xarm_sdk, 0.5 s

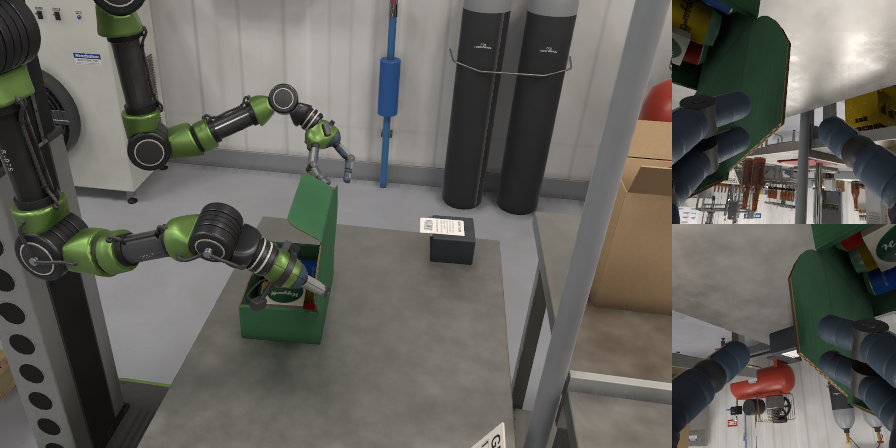R 573 -158 233, 31 62 -72, -88 48 3, 40, tips 0 -29 145, 12 28 147, -12 28 146. L 544 270 234, 40 -57 -72, 82 58 -1, 39, tips 0 29 145, 12 -27 147, -12 -28 146. Base. Camera 775 -1082 943, -14 84 -52, 98 17 1
right.set_servo_cartesian([572.8, -158.2, 233.3, 178.0, 43.7, -119.8])
right.set_gripper_position(269)
right.move_thumb(0.0, -29.1, 145.0)
right.move_index(11.5, 27.8, 146.8)
right.move_middle(-11.5, 28.0, 146.2)
left.set_servo_cartesian([543.9, 270.2, 233.9, -179.1, 44.3, 125.9])
left.set_gripper_position(266)
left.move_thumb(0.0, 29.1, 145.2)
left.move_index(11.5, -27.4, 146.6)
left.move_middle(-11.5, -27.6, 146.4)
base.move(0.0, 0.0, 0.0)

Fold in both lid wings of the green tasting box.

right.set_servo_cartesian([573.2, -133.5, 218.3, 178.9, 44.4, -119.4])
right.set_gripper_position(268)
right.move_thumb(0.0, -29.3, 145.1)
right.move_index(11.5, 27.5, 146.1)
right.move_middle(-11.5, 27.9, 146.2)
left.set_servo_cartesian([547.2, 254.3, 218.9, -179.5, 44.7, 125.7])
left.set_gripper_position(268)
left.move_thumb(0.0, 28.9, 145.2)
left.move_index(11.5, -26.9, 146.3)
left.move_middle(-11.5, -27.9, 147.0)
base.move(0.0, -0.1, 0.0)
